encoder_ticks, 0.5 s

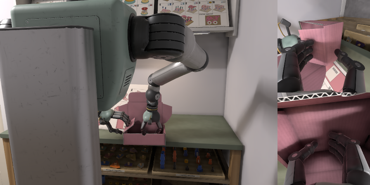R joints 77 21 -106 74 -59 -9 45, 593 -108 23, 12 7 -99, -13 99 6, 27, tips 0 -25 145, 23 21 147, 0 21 147, -23 21 147. L joints 54 44 -86 92 -25 10 37, 544 33 76, 20 -79 -58, 7 60 -80, 57, tips 0 38 145, 23 -33 145, 0 -37 146, -23 -37 146. Torso joints 861. Base. Camera -551 -300 508, 95 21 -21, 21 -98 -2
2927,2291,839,2891,1375,1949,2564,27,0,-25,145,23,21,147,0,21,147,-23,21,147,2668,2552,1065,3095,1768,2158,2470,57,0,38,145,23,-33,145,0,-37,146,-23,-37,146,861,0,0,2048

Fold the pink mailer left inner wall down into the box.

2917,2292,835,2884,1388,1952,2555,33,0,-31,147,23,24,147,0,21,147,-23,21,147,2669,2549,1065,3096,1765,2149,2474,58,0,39,145,23,-41,147,0,-37,146,-23,-36,146,860,0,0,2048
